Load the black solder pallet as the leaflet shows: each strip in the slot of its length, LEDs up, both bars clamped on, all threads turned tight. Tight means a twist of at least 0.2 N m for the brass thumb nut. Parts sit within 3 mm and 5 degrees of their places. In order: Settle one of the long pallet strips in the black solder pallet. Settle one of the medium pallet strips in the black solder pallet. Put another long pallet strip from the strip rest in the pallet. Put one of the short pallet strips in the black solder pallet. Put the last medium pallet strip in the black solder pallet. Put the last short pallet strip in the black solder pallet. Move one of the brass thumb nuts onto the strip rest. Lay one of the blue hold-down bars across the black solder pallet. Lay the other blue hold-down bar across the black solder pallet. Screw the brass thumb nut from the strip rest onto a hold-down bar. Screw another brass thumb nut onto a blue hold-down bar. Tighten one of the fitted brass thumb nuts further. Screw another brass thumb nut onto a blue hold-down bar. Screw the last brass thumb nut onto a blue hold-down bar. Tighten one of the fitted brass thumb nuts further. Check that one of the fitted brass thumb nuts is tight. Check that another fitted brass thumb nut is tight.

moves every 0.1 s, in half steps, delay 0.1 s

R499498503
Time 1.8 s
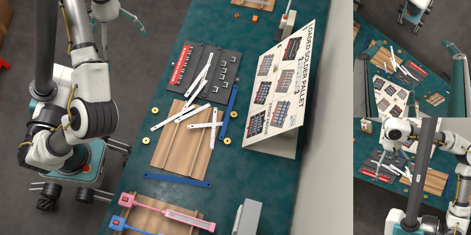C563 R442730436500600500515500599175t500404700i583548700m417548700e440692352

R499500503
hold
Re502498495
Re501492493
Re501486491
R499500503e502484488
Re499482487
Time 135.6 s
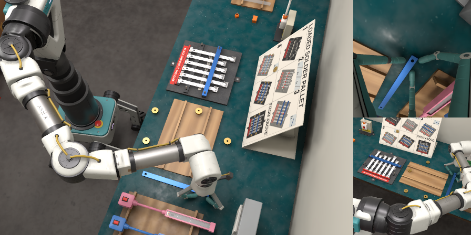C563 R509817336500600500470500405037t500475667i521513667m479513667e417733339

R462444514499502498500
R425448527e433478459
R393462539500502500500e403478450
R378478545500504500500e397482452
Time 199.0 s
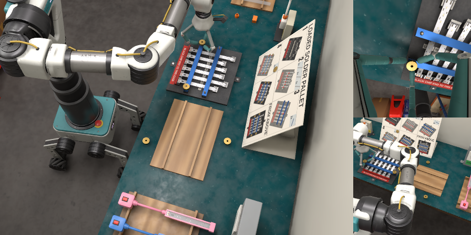C563 R514810493500600500449500414031t500478668i519511667m481511667e463730417

hold
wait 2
R498498501500504500500t500503500i498499500m502498500
R498498501500516500500t500505500i496498500m504497500
R498498501500554500500t500505500i496498500m504497500
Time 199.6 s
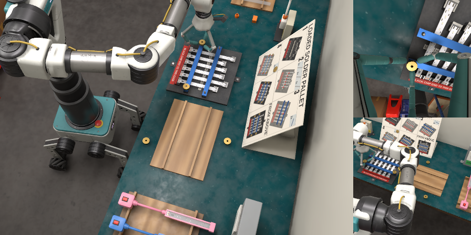C563 R514810493500600500451500413029t500479668i518510667m482511667e463730417

R498498501500598500500t500505500i496498500m501500500
R499498503500630500500t500500499i496498500e499508503
R498500501500646500500t500503498i496498498m504497498
R498500501500652500500t500509494i491495494m511493494
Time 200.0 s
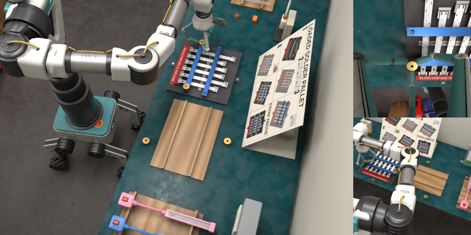C563 R514810493500600500420500440022t500483668i515508668m484510668e463732417

R497498503500654500500t500514492i486493490m516490490
R497498503498654501500i484493491m516490490e498510505
R497496503498654501500i485494492
R497496503500654500500m515489491
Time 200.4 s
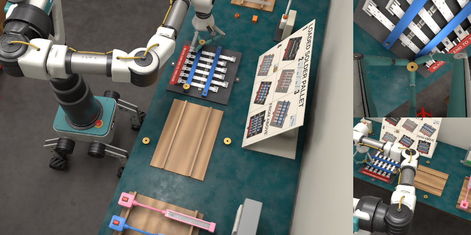C563 R514810493500600500402500520018t500486666i514506666m486510667e462734416

R497496503499656498500i484495492
R497496503499656498500e498514505
R499496503500656500500
R500496504500656500500
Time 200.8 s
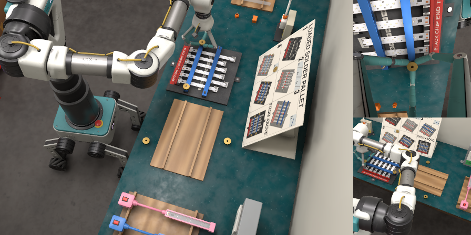C563 R514810493500600500450500586018t500485666i514506666m486510667e462736416

R499496503500656500500
R499496503498654501500t500511494i483496492m514488491e496520510
R501496502500654500500
R501498502500656500500e497516508
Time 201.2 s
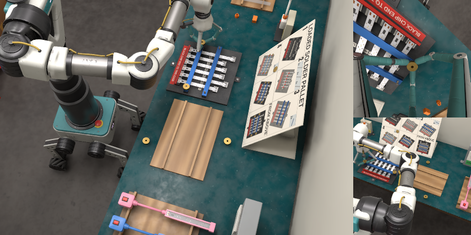C563 R514810493500600500532500595018t500485666i514506666m486509667e461739417

R501498502500656500500
R503496501500656500500
R502496499500656500500
R502498499500656500500e493524509
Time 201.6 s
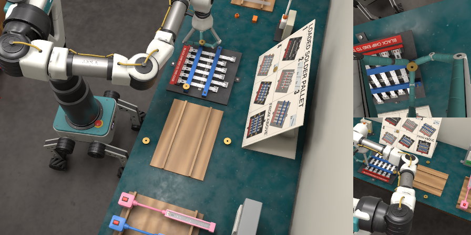C563 R514810494500600500592500539018t500485666i513506666m485508667e461742418

R502498499500656500500
R499498498500656500500i484497491m515489490
R499498498500656500500
R499498498500656500500e492530512
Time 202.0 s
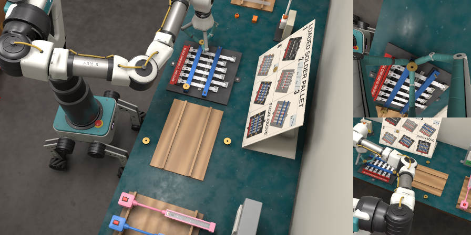C563 R514810494500600500590500457018t500485666i513507666m485508667e459747420

R497498499500654500500
R497498499500654500500
R497496499500648500500
R495498498500608500500
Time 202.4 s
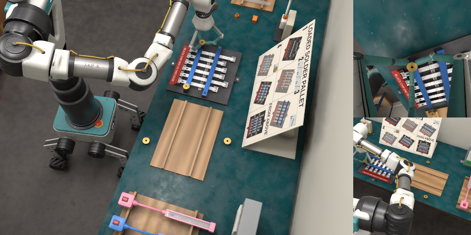C563 R514810494500600500527500404018t500485666i512507666m485508667e458752422

R496498500500562500500e496510506
hold
R496496500499510498500
hold
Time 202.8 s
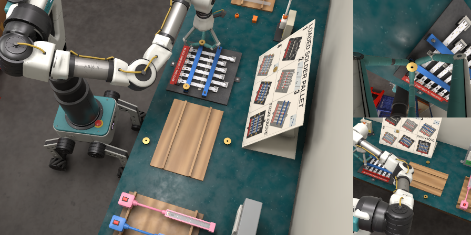C563 R514810493499600500482500402018t500485666i512507666m485508667e457755424

hold
hold
R496498500500494500500t500508496i488497494m513492493
R496498500500484500500t500503499i496499498m505497498
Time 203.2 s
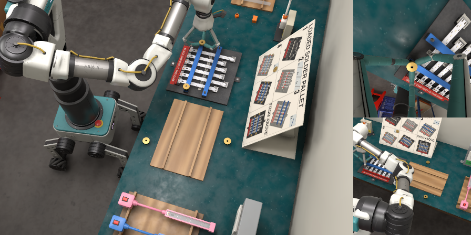C563 R514810493500600500479500402018t500485666i512507666m485508667e457755423

R494496500500444500500t500499500i500500501m500500501
R496498500500402500500i501501500m499500500
R496498500500368500500t500499499i501501499m499501499e510470483
R496498500500352500500t500499499i501501499m498501499
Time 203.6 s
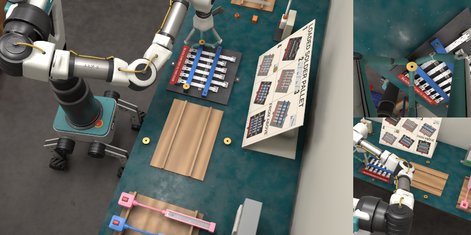C563 R514810493500600500511500401023t500483667i514509667m483508668e457753423

R498498501500346500500t500497500i502501500m497502500
R498498501500346500500t500497500i502501500m498501500
R496498502500346500500m500501500e510466487
R498498501500346500500i502501500
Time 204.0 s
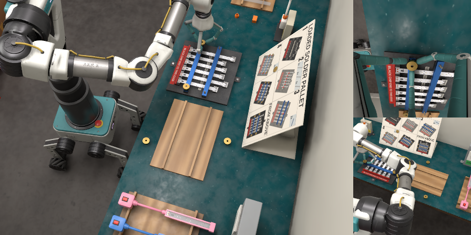C563 R514810493500600499581500441029t500479666i517510667m481510667e459749420

R498498501500346500500t500499501
R498498501500346500500
R498496501500344500500i501500501e508470494
R496498502500344500500
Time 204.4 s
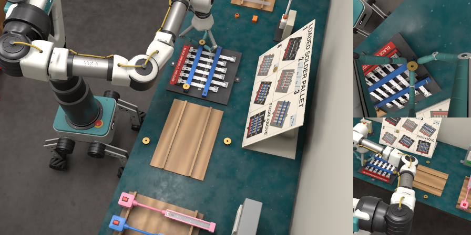C563 R514810493500600500598500521030t500478667i518511667m481511667e460744418

R499496503500344500500
R497498503498346501500
R499496503498346501500
R496498502498346501500e504476500
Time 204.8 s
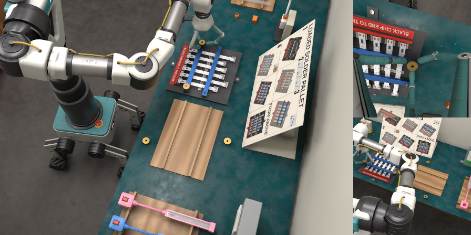C563 R514810493500600500548500588031t500478667i519511668m481511667e461740417

R496498502500346500500
R498498501500346500500
R498498501500344500500
R499498503500344500500e503482501
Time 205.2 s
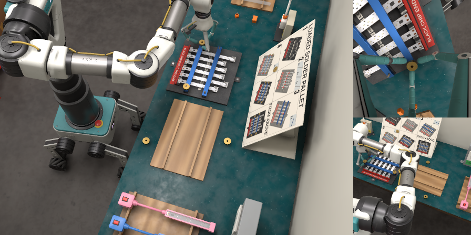C563 R514810493500600500467500594031t500478667i519511668m481511667e462737417

R499498503500344500500
R498496501499346498500
R496498502499346498500
R496498502499346498500e504482500
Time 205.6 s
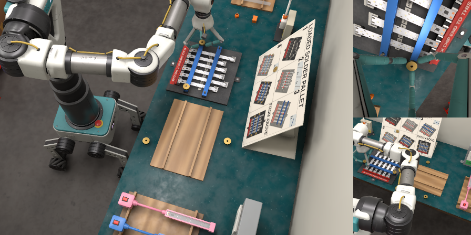C563 R514810493500600500407500537031t500478667i519511668m481511667e462734416

R498498501500346500500
R498498501498344501500
R498496501498344501500
R497498503500352500500
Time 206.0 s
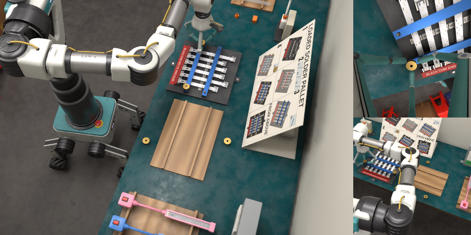C563 R514810493500600500411500455031t500478667i519511668m481511667e463731416

R499498503500392500500
hold
hold
hold
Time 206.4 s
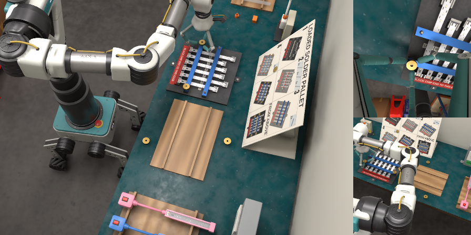C563 R514810493500600500448500414031t500478667i519511668m481511667e463731416

hold
hold
R498498501499504498500t500502501i497498500m502499501
R498498501499514498500t500504501i496497500m504498501e500496500
R498498501500552500500t500505500i496497500m504498500
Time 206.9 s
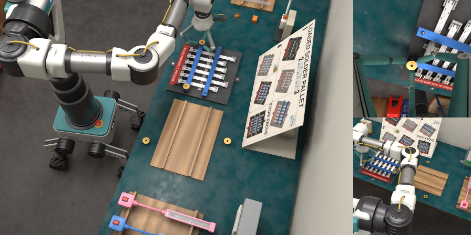C563 R514810493500600500450500414029t500479667i518511668m482510667e463731416

R499498503500596500500t500506500i495498500m505497500
R498498501500630500500t500500499i499500500m505497500e499508503
R498498501500646500500t500503498i497498498m503499498
R498500501500652500500t500509494i491494494m508495494
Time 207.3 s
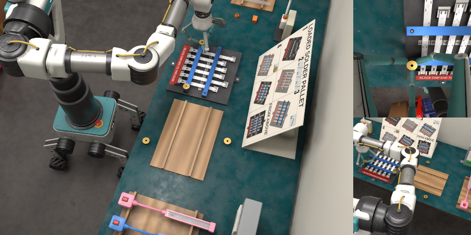C563 R514810493500600500419500441022t500482669i515509668m486508669e463731416

R498500501500654500500t500514492i485492491m513492491e496514502
R498498501500654500500t500515491i484491490m515491490
R497496499502654499500t500514492
R496496500502654499500m516492491e499512498
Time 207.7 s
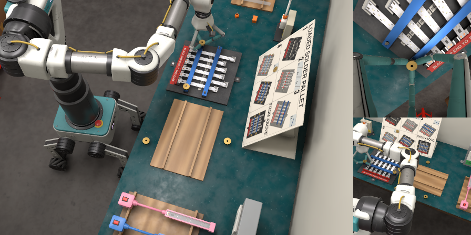C563 R514810493500600500402500520019t500483666i513508667m486507667e462733417

R496496500502654499500t500513493
R496496500500654500500
R496496500500654500500
R496496500500656500500
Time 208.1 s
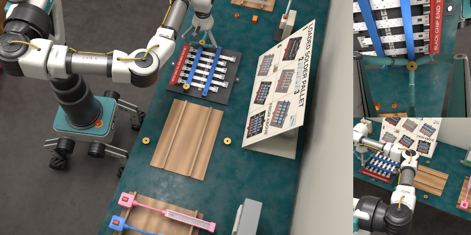C563 R514810493500600500449500586019t500484666i513508667m486507667e462735416

R496496500500656500500e497518503
R496496500500654500500
R496496500500654500500
R494496502502654499500
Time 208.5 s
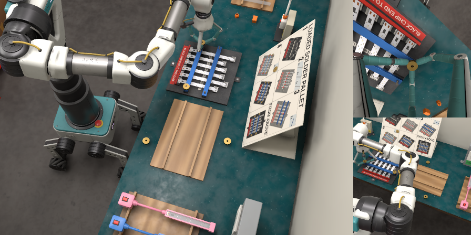C563 R514810493500600500531500595019t500485666i513509667m486508666e462738417

R494496502501654497500e495522504
R494496502499654498500
R496496502500654500500
R496496502500654500500
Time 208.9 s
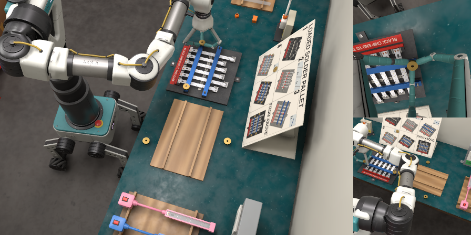C563 R514810493500600500592500540019t500485666i514509667m487508666e461742417

R496496502502656499500t500511494i485489491m516492491e493526509
R496496502502656499500
R496496502500656500500
R496496502500654500500
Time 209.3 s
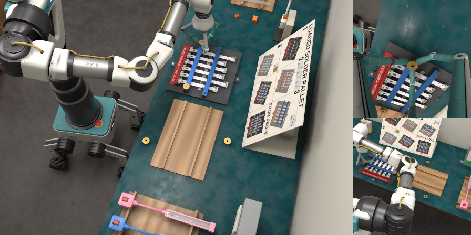C563 R514810493500600500590500457019t500484666i515508667m488508666e460747419

R497498503500654500500e492530516
R497498503499654498500
R499496503499646498500
R498498501500608500500
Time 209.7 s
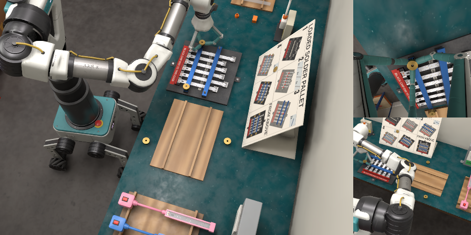C563 R514810493500600500528500404019t500484666i515507667m488508666e458752421

hold
R498496501500528500500
hold
hold
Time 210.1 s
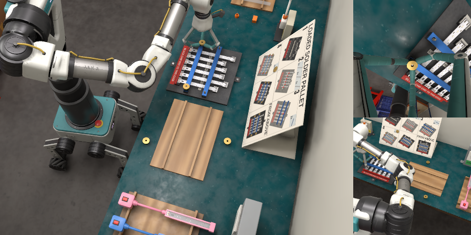C563 R513810493500600500482500402019t500484666i515507667m488508666e457755422

Ri483491490m514491491
hold
hold
hold
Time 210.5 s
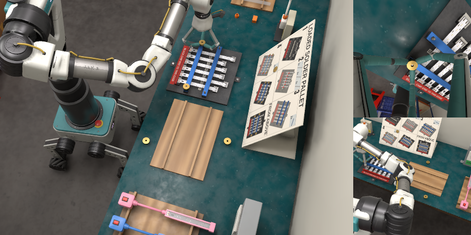C563 R514810493500600500481500402019t500484666i515507667m488508666e457755423

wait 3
R498494501500496500500t500506497i491495495m507495496
R498494501500484500500t500499500i499500500m501500500
R498496501500446500500i501500500m500501500e508480492
R498496501500404500500t500499500i501500500m499501500
R498496501500370500500t500499499i501500499m499501499
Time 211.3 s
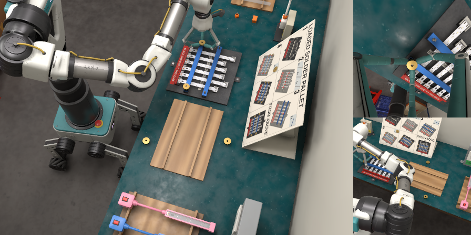C563 R514810493500600500490500400022t500482667i516509668m486508667e457754422

R498498501500354500500t500498499i502501499m499501499
R498498501498348501500t500497500i503501500m498501500e512464488
R499498503500346500500t500497500i502501500m498501500
R498498501500346500500t500499500m497501500
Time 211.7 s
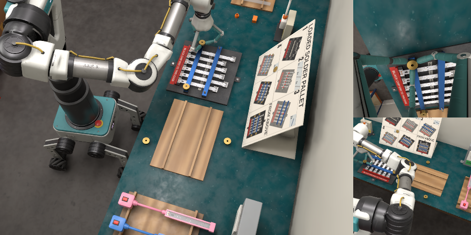C563 R514810493500600500560500420027t500480666i518510667m485509667e459750420

R499498503500346500500t500500501e510466492
R498498501500346500500m498501501
R499496503500346500500
R498498501500346500500i500501500
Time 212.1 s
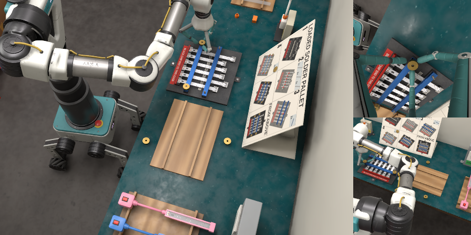C563 R514810493500600500600500492030t500478667i519510667m482511667e460744418

R499498503500346500500
R498498501500346500500e506472498
R499498503497344499500
R499496503499344498500
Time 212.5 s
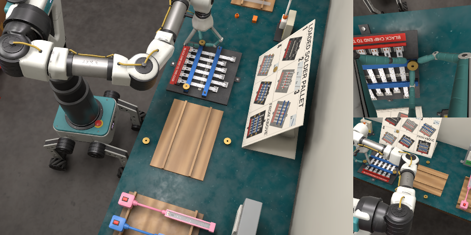C563 R514810493500600500573500569031t500478668i519511667m481511668e461741417

R498498501500344500500
R498498501500346500500
R498498501498346501500e503482503
R499498503497346499500
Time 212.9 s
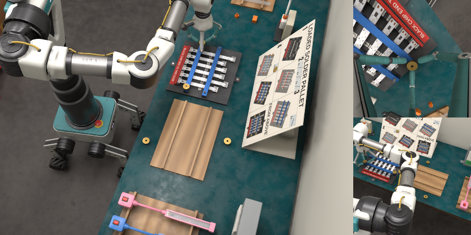C563 R514810493500600500496500600031t500478668i519511667m481511668e462737416

R499498503498346501500
R499498503500346500500e503480501
R499496503500344500500
R498496501500344500500
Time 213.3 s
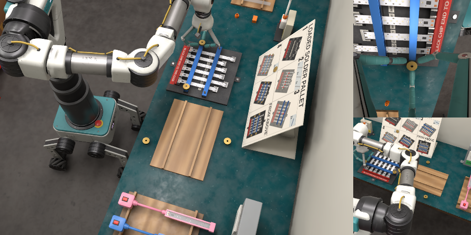C563 R514810493500600500423500563031t500478668i519511667m481511668e462734417

R498498501500344500500
R498498501500346500500
R499498503500346500500e503486503
R499496503500346500500
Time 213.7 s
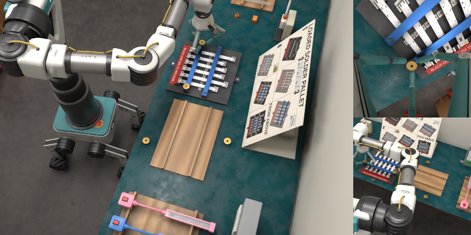C563 R514810493500600500401500484031t500478668i519511667m481511668e462732416

R499496503500352500500
R498498501500392500500
R498498501500438500500
hold
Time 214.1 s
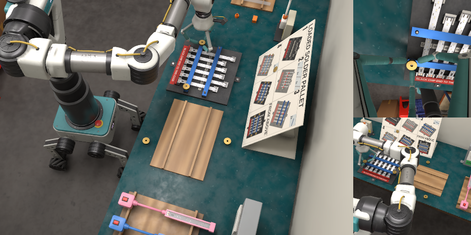C563 R514809493500600500442500419031t500478668i519511667m481511668e463730416

hold
hold
hold
R499498503499504498500t500503500i498499500m502498500
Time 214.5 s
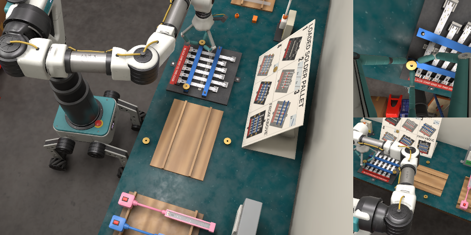C563 R514809493500600500451500413031t500478668i519511667m481511668e463730416

R499498503499514498500t500505500i496498500m504497500
R499498503500554500500t500505500i496498500m504497500
R499498503500596500500t500501500i496498500m505498500e499504503
R498500501500630500500t500499500i496498501m500500499
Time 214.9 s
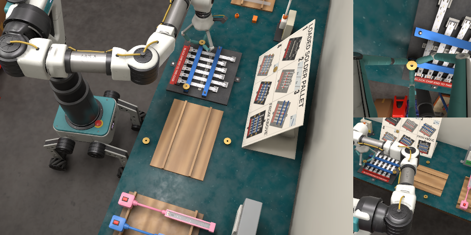C563 R514809493500600500439500421023t500483668i516509667m485509668e463731416

R498500501500646500500t500501499i500499500m501499499
R498500501500652500500t500507497i495497497m506495496e499510503
R499498503500654500500t500512493i489494492m513491492
R498498501500654500500t500515491i484493490m517489489
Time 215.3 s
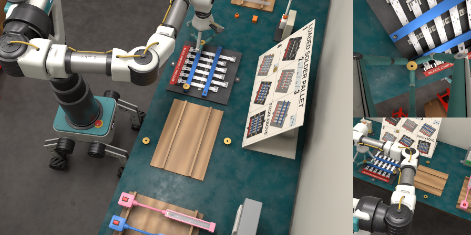C563 R514810493500600500401500487020t500484667i514507667m486510667e463732416

R496498502500654500500t500513492m516488490
R497496503500654500500t500512494i485494492e498512505
R497496503500656500500
R499496503500656500500i485495492
